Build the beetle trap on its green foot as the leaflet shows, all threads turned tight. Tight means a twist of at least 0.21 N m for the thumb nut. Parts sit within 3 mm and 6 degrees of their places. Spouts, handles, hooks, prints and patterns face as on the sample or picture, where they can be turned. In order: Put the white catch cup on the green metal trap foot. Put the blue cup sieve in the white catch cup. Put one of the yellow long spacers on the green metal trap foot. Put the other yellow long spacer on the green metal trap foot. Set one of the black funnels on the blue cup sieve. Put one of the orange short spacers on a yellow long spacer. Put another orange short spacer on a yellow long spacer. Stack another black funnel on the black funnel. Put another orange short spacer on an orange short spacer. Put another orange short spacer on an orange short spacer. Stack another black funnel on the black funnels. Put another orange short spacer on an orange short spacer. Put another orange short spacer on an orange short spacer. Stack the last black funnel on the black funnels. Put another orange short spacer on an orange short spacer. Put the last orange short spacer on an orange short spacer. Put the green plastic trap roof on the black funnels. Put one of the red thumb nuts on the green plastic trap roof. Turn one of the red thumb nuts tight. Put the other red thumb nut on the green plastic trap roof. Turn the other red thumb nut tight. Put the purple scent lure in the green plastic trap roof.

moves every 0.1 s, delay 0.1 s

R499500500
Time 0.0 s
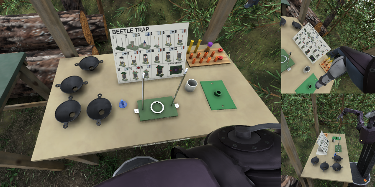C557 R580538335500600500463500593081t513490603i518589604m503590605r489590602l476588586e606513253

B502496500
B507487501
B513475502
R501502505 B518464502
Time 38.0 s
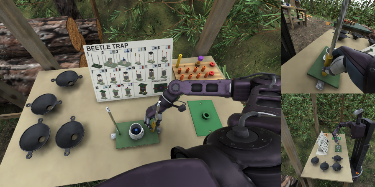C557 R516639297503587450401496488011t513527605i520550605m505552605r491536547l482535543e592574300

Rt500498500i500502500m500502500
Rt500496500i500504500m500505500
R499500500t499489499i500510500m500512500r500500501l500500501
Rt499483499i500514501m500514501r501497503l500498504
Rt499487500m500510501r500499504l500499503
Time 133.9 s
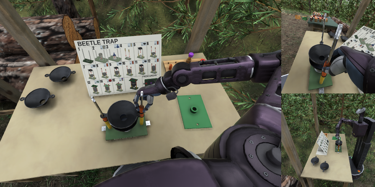C557 R503613306481588457408500539010t513527605i520549605m506551606r491536547l481535543e595554303

hold
Rt500505499i500499500m500497499
Rt500501500i500500501m500500501
Rt500498500i500502500m500502500
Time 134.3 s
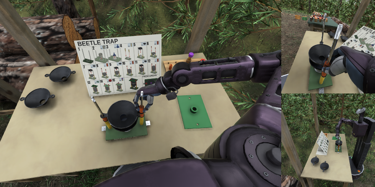C557 R503613306481588457408500540012t513526605i520550605m506552606r491536547l481535543e595554303

Rt500496500i500504500m500504500
Rt500490499i500511499m500510499r500500501l500500501
Rt500485499i500515500m499515499r500499504l501498502
Rt500489500m499511500r500499503l501499504
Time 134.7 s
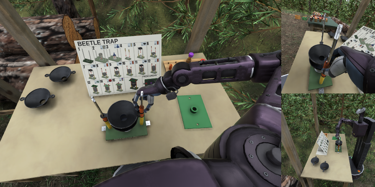C557 R503613306481588457408500540029t513518604i520559605m506561605r491536548l481534544e595554303

Rt500494500i500507501r500499505
Rr500500503l500500502
Rr500500503l500500503
hold
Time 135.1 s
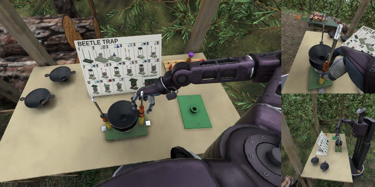C557 R503613306481588457408500540042t513512604i520566606m505567605r491535554l482533549e595554303

Rr500500502
hold
Rl501500501
Rr500499501
hold
R500496501
R501489504
R504483512500503500500
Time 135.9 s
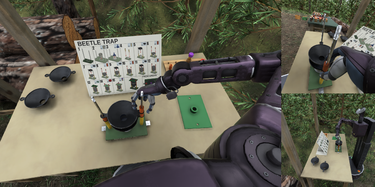C557 R503611307481588457408500540042t513512604i520566606m505567605r492534556l482533550e595554302

R507480522500508500500
R510482534500516500500
R513489545499525500500
R516495552499533501500
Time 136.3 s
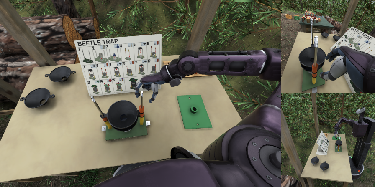C557 R507604320473588461418500557042t513512604i520566606m505567605r492534556l482533550e598551299

R519499555499537501500
R522503554499537501500
R524506553500538501500
R527508551500538501500
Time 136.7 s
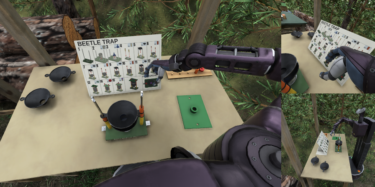C557 R515605342456587478456500590042t513512604i520566606m505567605r492534556l482533550e600551296

R530510548500538502500
R533513546500538502500
R536516543501538501500
R540517540501538501500
